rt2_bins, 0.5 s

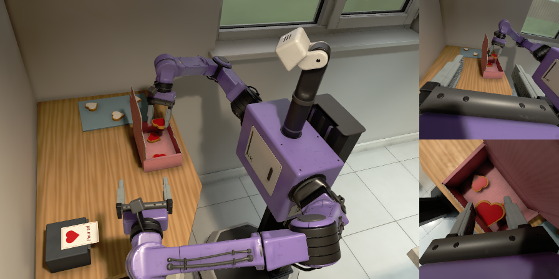R 389 -331 132, 23 35 -91, 85 -53 1, 56. L 542 94 314, -19 -98 -7, -98 19 0, 94. Base. Camera 648 608 971, -34 -65 -68, -92 37 11

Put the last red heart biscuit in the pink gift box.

0 129 132 123 129 128 130 111 128 128 128 128 128 128 0 128 128 128
